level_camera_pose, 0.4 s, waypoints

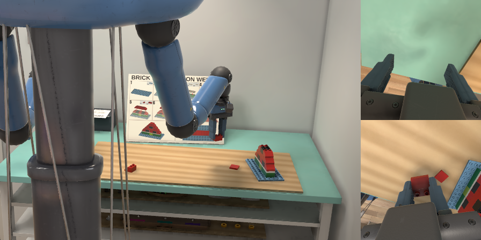R 161 632 1770, -1 100 0, 86 0 50, 30. L -482 654 1750, 0 100 0, 100 0 4, 94. Base. Camera 767, 1 31 95, 100 -4 0
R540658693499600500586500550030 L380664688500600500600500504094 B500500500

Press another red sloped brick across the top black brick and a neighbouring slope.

R572656690500600500597500524000
